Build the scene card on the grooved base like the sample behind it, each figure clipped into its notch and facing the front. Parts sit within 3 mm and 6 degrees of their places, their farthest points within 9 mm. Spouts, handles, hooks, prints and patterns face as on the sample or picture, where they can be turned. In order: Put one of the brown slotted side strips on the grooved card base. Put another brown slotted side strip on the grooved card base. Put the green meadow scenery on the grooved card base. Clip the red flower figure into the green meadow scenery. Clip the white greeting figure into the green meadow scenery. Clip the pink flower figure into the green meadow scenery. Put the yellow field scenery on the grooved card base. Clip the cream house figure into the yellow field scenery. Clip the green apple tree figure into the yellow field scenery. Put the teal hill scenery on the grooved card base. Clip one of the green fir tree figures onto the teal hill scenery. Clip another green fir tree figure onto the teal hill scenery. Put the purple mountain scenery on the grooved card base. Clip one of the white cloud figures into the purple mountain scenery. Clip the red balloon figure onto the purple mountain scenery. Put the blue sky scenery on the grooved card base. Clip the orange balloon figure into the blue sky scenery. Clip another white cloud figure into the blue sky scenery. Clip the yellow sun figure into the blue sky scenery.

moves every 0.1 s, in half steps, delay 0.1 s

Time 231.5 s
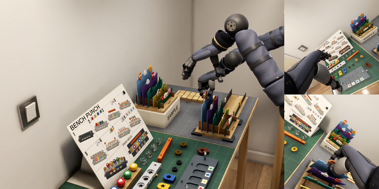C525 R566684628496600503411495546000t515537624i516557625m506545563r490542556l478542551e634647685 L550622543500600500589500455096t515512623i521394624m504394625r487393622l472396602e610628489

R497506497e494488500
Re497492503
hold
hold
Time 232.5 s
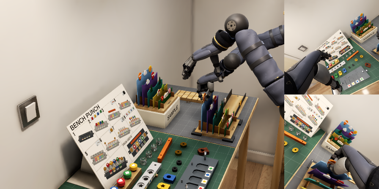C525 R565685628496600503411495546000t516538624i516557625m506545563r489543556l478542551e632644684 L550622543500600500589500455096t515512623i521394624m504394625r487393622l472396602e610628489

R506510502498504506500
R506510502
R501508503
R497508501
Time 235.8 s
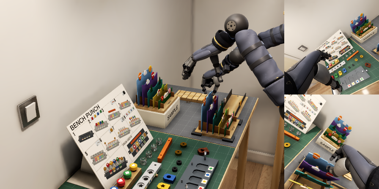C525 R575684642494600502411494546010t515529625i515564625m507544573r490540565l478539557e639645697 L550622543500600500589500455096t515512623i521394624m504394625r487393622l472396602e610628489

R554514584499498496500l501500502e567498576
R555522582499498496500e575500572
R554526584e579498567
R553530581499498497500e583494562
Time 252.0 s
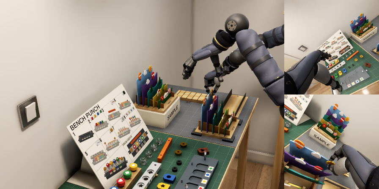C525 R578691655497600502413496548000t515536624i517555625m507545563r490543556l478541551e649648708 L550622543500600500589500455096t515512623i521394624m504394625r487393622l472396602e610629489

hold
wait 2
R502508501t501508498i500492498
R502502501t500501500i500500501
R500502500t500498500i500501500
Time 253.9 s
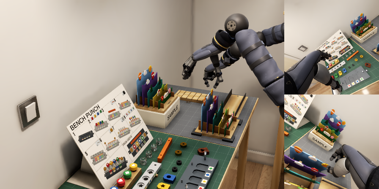C525 R578681655497600502413497548009t515530624i515564625m506543574r490540564l478539559e647645709 L550622543500600500589500455096t515512623i521394624m504394625r487393622l472396602e610628489

R508468503e496482507
R525454508501500503500e502476518
R545448515503500505500
R569464526508498515500i500501500
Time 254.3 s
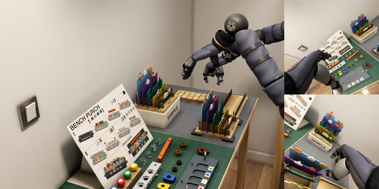C525 R581675656496600502413496548027t515518624i515576625m506543574r490540566l478539559e647641711 L550622543500600500589500455096t515512623i521394624m504394625r487393622l472396602e610628489

R586484533513494523500
R587504536513494523500
R578516533512496521500
R555518525509496516500e555502531
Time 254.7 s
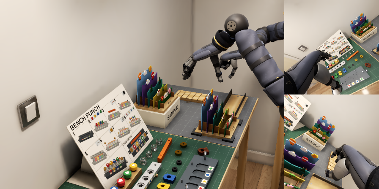C525 R597671663481598509413479545028t515517624i515577625m506543574r490540566l478539559e659642721 L550622543500600500589500455096t515512623i521394624m504394625r487393622l472396602e610629489

R531514515505498510500
R515508507
R507504504502500501500
hold
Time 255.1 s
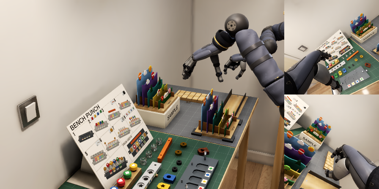C525 R605673667472595513415469542028t515517624i515577625m506543574r490540566l478539559e668642725 L550622543500600500589500455096t515512623i521394624m504394625r487393622l472396602e610629489

hold
hold
hold
hold
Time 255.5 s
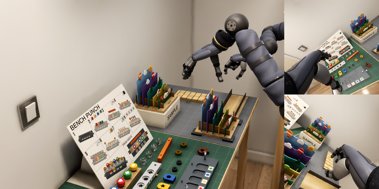C525 R605673667472595514415469542028t515517624i515577625m506543574r490540566l478539559e668642726 L550622543500600500589500455096t515512623i521394624m504394625r487393622l472396602e610628489

hold
hold
hold
hold
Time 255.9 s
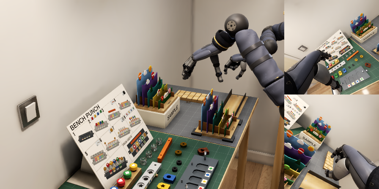C525 R605673667472595514415469542028t515517624i515577625m506543574r490540566l478539559e668642726 L550622543500600500589500455096t515512623i521394624m504394625r487393622l472396602e610628489

done
